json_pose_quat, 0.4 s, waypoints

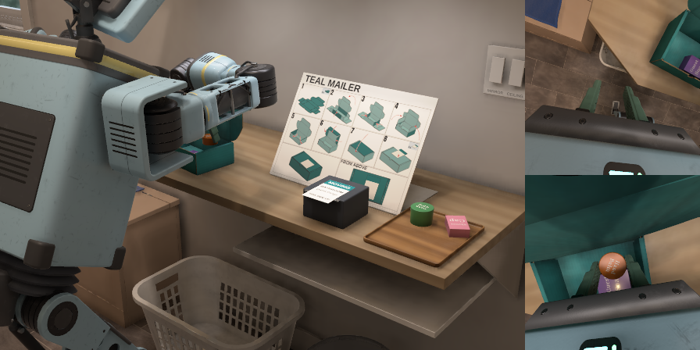R 547 22 81, 33 -7 -94, -23 -97 -1, 45. L 393 319 159, 35 0 -94, 0 -100 1, 41. Base. Camera -896 -1200 738, 75 54 -38, 58 -82 -2
{"right": {"position": [0.547, 0.022, 0.081], "rotation": [0.016, 0.979, -0.113, 0.169], "gripper": 0.045}, "left": {"position": [0.393, 0.319, 0.159], "rotation": [0.003, 0.984, 0.001, 0.177], "gripper": 0.041}, "base": [0.000, 0.000, 0.000]}

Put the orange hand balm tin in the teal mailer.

{"right": {"position": [0.553, 0.021, 0.037], "rotation": [0.016, 0.979, -0.113, 0.170], "gripper": 0.043}, "left": {"position": [0.394, 0.319, 0.159]}}
